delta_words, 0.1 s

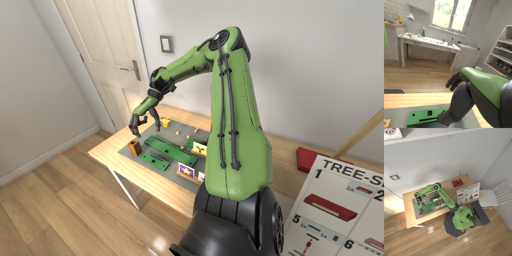R -178 337 398, 8 94 -32, -82 -12 -55, 64, tips 15 7 124, 24 86 125, 6 87 126, -10 40 66. Base. Head -60 39. Camera 502, 0 63 78, 100 0 0

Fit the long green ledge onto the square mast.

R right 11 down 10 away 18 tipaway 2 ccw 7 tipleft 1 open 6t500497500i500503500m500503500r500500499 B500500500 E500500
